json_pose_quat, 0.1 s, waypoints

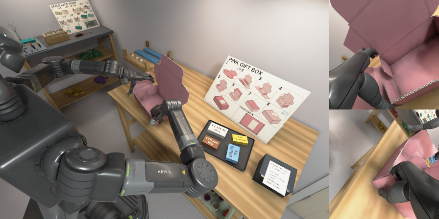R 459 -110 844, 13 -3 -99, 19 98 0, 4, tips 15 41 124, 20 62 125, 3 59 125, -13 57 121, -27 59 109. L 554 90 916, 15 -7 -99, -91 38 -16, 96, tips 15 37 107, 21 -130 107, 4 -130 108, -13 -131 104, -30 -124 84. Base. Camera 12 -473 1530, 56 41 -72, 58 -81 0
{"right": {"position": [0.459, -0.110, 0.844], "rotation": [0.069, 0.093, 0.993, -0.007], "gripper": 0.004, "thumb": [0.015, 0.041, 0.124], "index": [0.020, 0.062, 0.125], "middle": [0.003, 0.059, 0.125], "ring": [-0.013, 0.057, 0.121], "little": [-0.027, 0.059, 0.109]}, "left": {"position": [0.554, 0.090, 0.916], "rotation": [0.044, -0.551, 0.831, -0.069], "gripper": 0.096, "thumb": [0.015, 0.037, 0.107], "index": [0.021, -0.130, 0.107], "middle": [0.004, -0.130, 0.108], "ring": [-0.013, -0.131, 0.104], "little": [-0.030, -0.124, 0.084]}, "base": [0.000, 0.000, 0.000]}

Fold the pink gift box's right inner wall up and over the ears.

{"right": {"position": [0.459, -0.110, 0.842], "rotation": [0.068, 0.098, 0.993, -0.005], "gripper": 0.000, "thumb": [0.017, 0.053, 0.119], "index": [0.020, 0.056, 0.123], "middle": [0.004, 0.054, 0.123], "ring": [-0.012, 0.055, 0.120]}, "left": {"position": [0.554, 0.092, 0.914], "rotation": [0.044, -0.555, 0.828, -0.068], "little": [-0.030, -0.125, 0.083]}, "base": [0.000, 0.000, -0.001]}
